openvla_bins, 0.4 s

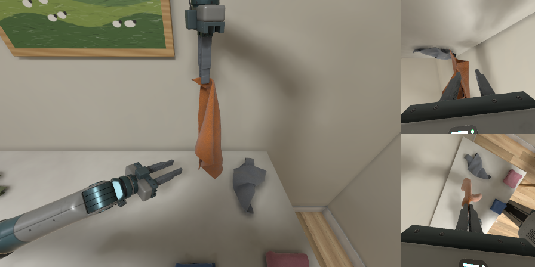R 10 -161 460, 0 79 62, 29 59 -75, 5. L -104 134 624, 67 -16 73, -69 -49 53, 45. Base. Head 0 38. Camera 1512, 0 -79 -62

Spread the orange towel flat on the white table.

129 122 135 128 153 148 0 161 131 140 139 120 96 89 128 128 128 128 128
